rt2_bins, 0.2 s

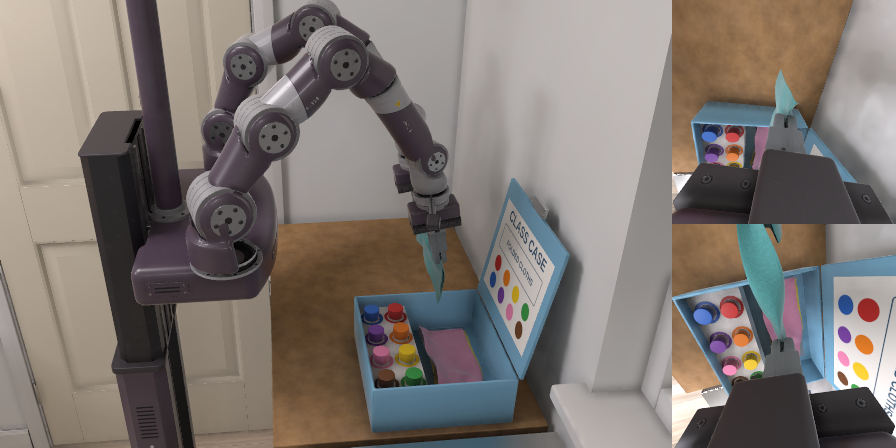R 478 -84 252, 17 0 -99, 99 0 17, 2. L 477 87 255, 18 0 -98, 98 0 18, 3. Base. Camera 168 -1273 1009, 7 87 -49, 100 -9 -1

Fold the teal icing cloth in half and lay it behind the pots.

0 131 117 127 128 126 128 240 131 117 127 128 125 128 240 128 128 128
